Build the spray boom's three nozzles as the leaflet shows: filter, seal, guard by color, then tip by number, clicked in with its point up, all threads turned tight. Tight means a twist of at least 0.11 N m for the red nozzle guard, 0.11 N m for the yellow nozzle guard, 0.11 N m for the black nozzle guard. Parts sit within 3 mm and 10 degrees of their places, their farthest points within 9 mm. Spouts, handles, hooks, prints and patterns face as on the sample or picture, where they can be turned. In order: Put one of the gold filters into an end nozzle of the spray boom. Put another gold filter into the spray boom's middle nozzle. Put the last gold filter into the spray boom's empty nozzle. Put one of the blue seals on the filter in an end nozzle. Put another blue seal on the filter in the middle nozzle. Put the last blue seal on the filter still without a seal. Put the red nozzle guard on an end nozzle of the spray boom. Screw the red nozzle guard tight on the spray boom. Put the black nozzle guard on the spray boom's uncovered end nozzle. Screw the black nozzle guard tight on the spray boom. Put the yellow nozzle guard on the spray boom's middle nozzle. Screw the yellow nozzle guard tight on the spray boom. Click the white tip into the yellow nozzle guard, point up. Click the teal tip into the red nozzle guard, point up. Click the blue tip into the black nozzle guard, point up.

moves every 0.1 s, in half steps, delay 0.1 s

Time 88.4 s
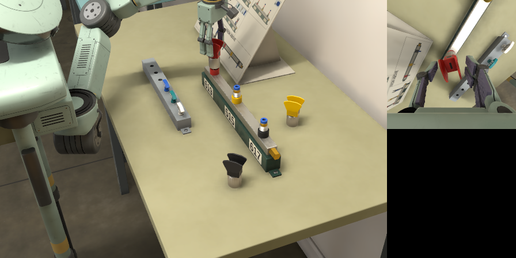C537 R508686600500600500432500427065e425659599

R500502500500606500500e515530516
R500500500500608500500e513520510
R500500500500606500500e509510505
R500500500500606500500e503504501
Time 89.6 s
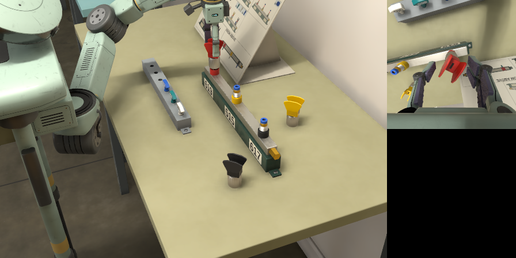C537 R509686600500600500505500600070e428666602

R500500500500562500500e502500499
R500500500500538500460
R500500500500520500465
R500500500500492500500e497492497
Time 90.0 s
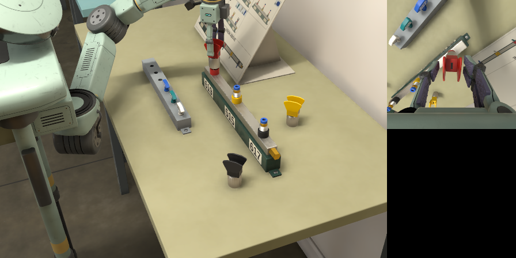C537 R509686600500600500537500593045e429667603

R500500500500454500500e493480492
R500498500500422500500
R499498498500406500500e488472485
R499498498500400500500
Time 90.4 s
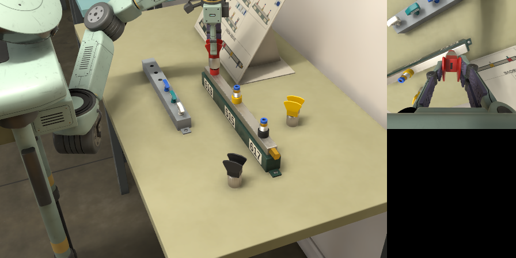C537 R509686600500600500497500600033e427664601

R499498498500398500492e494486491
R502498499500396500500
R502498499500396500500e502498499
R500498500500396500500
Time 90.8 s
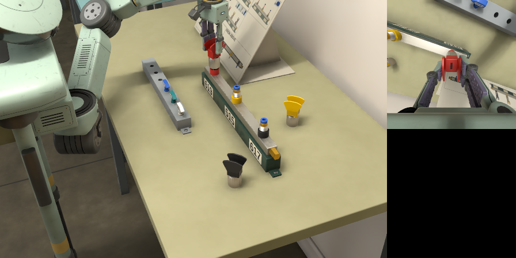C537 R509686600500600500423500564033e425660599

R500498500500396500500e503502501
R500500500500400500500
R500500500500410500500e503502501
R500500500500436500500e507510506
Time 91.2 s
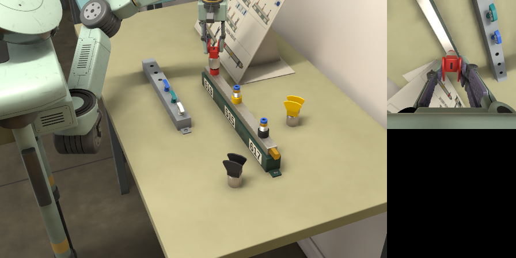C537 R509686600500600500400500496033e425660599

R500500500500470500500
hold
hold
hold
R500492500
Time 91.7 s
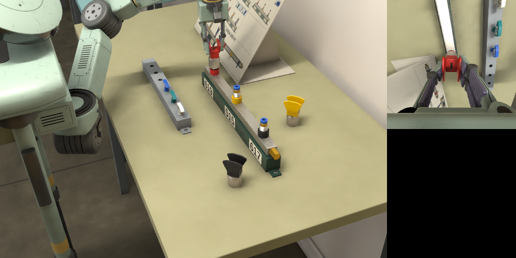C537 R509686600500600500401500483033e426661600

R500484500
R500486500
R502494499
hold
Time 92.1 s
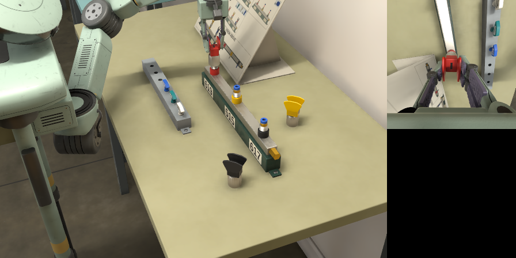C537 R508683600500600500401500483033e426660599

hold
R500500500500480500500
R500500500500458500500
R500500500500440500500
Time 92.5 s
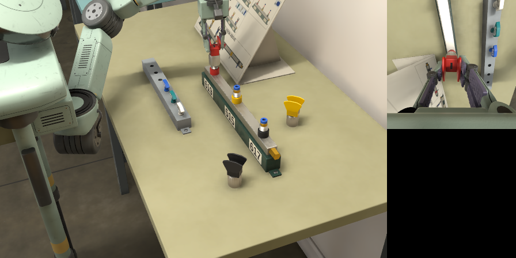C537 R509683600500600500404500474033e426659598

R498498501500428500500e498500501
R498498501500424500500
R500500500500424500500
R500500500500434500500
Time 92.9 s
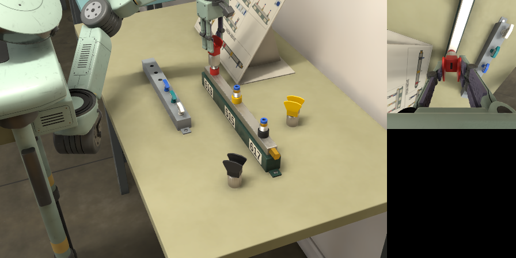C537 R509683600500600500429500429033e426658598

R500500500499448498500e497496497
R500504500499472498500
R500510500
R500512500
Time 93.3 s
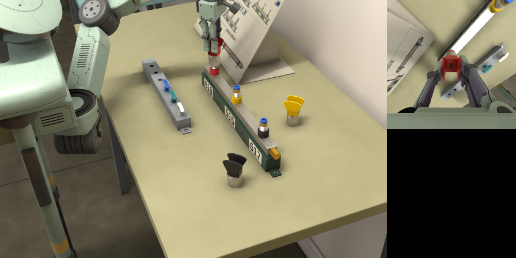C537 R509684600501600500455500411033e425657597

R500512500
hold
R499504498501500502500
hold
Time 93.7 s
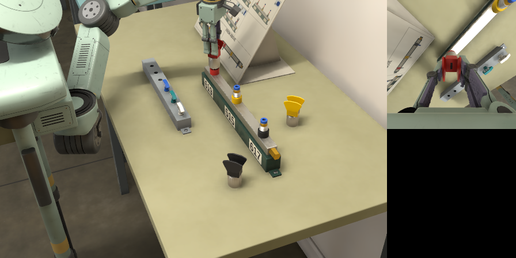C537 R509686600501600500455500411033e424658598

hold
R500504500501534502504
R500504500501570502500
R500504500500594500500e511526517
R500504500500602500500
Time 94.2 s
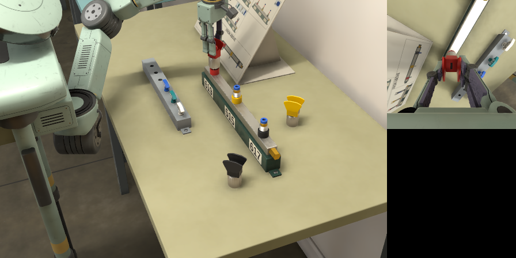C537 R509686600500600500429500430033e426661599

R500504500500608500500
R500504500500608500500e511524511
R500504500500610500500e503510503
R500504500500608500500e501504502
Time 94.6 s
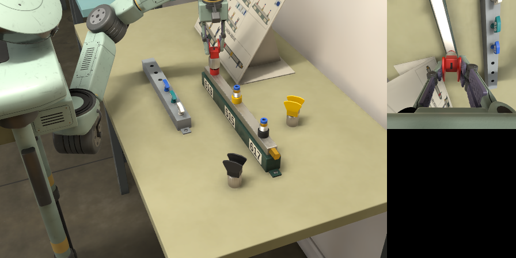C537 R509686600500600500400500501033e428666602

R500504500500608500500e501502502
R500504500500610500500e498502501
R500504500500610500500e498502501
R500504500500610500500e498502501
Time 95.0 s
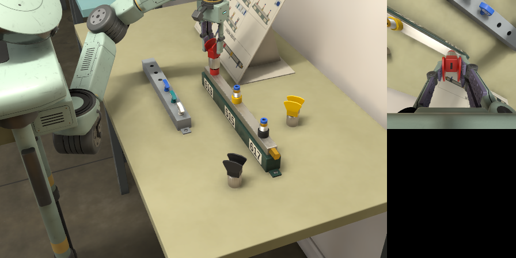C537 R509686600500600500430500571033e429666602

R500504500500612500500e498502501
R502504499500608500500e498502501
R502504499499598498500e497502503
R499504498499586498500e497502503
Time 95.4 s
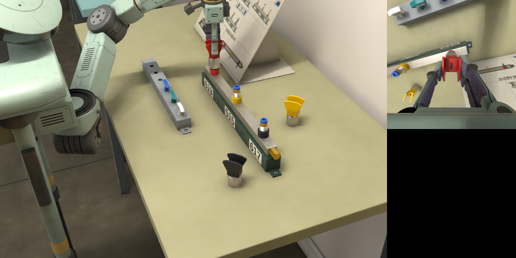C537 R509686600500600500509500600033e429666602

R499504498500552500500
R501502497500520500500
hold
hold
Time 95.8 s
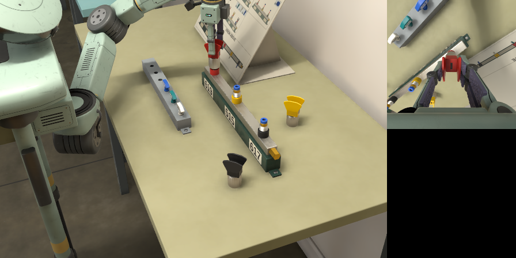C537 R509686600500600500531500595033e429667603

R499504498500502500510
hold
hold
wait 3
R502502499
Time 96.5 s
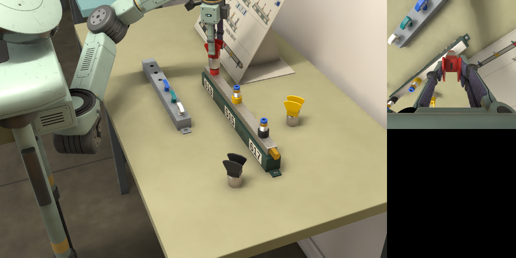C537 R508686600500600500532500595037e428667603

hold
R500500500500486500527
R500500500500460500500e491488495
R500500500499432498500
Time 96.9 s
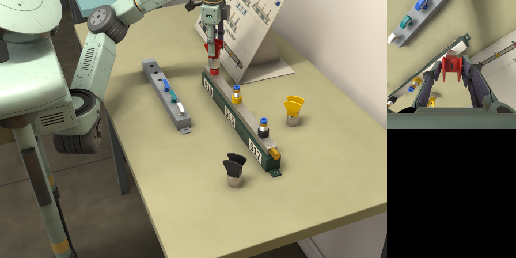C537 R509687600500600500524500597049e428666602

R500498500500410500500e486474486
R500500500500398500500
R500498500500394500500
R500500500500392500500e493488494
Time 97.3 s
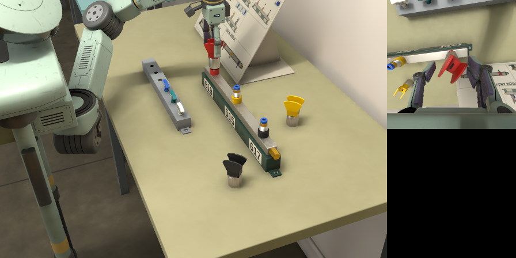C537 R509686600500600500459500591070e426661600

R498500501500392500500e497496499
R500500500500392500500e497500499
R500500500499394498500e500500500
R500500500500392500500e500500500
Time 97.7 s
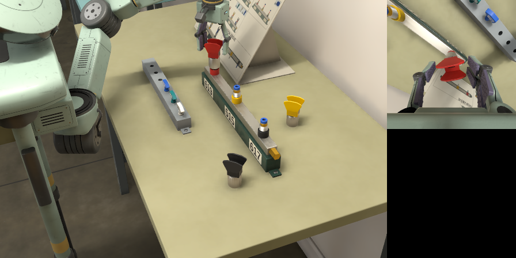C537 R509686600500600500406500534070e425660599

R500500500500394500500e499498498
R500500500500394500500e499498498
R500500500500392500500e501506504
R500500500500394500500
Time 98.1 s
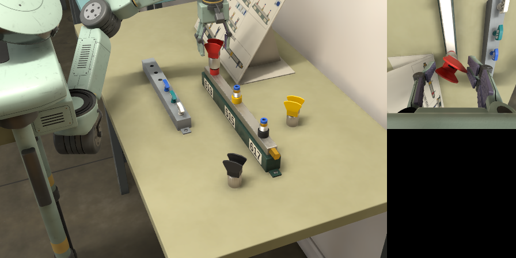C537 R509686600500600500410500457070e425660599

R500500500500404500500
R500500500500418500480
R500500500500440500500
R501500502500460500460
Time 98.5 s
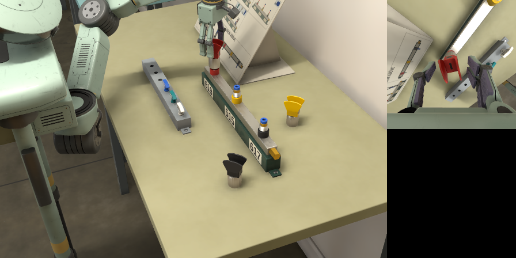C537 R509686600500600500455500411068e424657597

R500500500500480500462e501502502
R500500500500510500500
R500502500500552500500
R500500500500584500500
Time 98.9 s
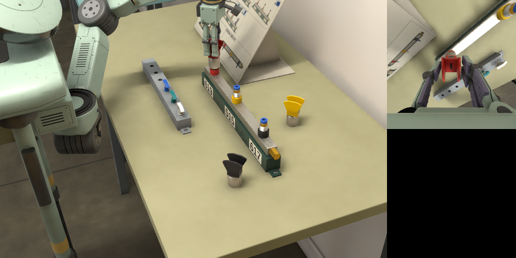C537 R509686600500600500459500409036e425659599

R500500500500604500500e513530516
R500500500500610500500
R500500500500612500491e514530514
R500500500500610500500e510520509
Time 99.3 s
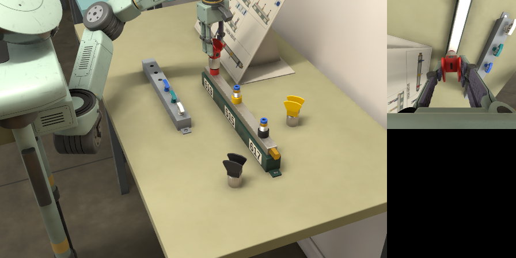C537 R509686600500600500412500453033e427664601

R499500498500612500500e506508504
R499500498500612500500e501502502
R499500498500614500500e500500500
R499500498500612500500e500500500
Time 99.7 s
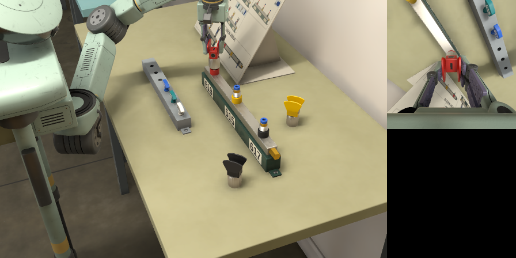C537 R509686600500600500409500542033e428667603

R500500500500614500500e500500500
R499500498500612500500e500498500
R499500498500612500500e500500500
R499500498500608500500e500500500
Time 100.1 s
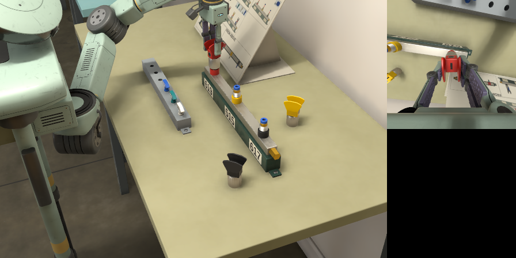C537 R509686600500600500471500596033e428667603

R499500498500596500500e500500500
R499500498500572500500e500498500
R499500498500532500500
hold
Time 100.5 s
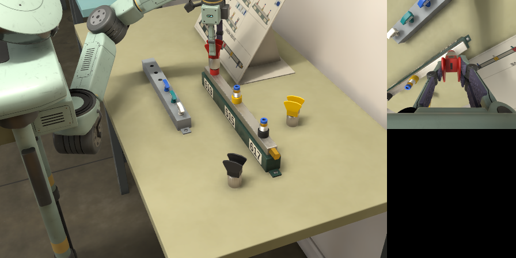C537 R509687600500600500531500595033e428667603

hold
R499500498500500500510
hold
hold
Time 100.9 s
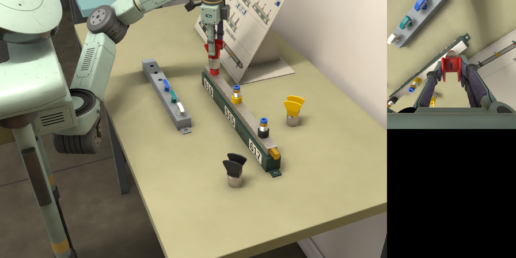C537 R509687600500600500532500595037e428667603

hold
R501500502500494500527
R500500500500472500500
R500500500500448500500
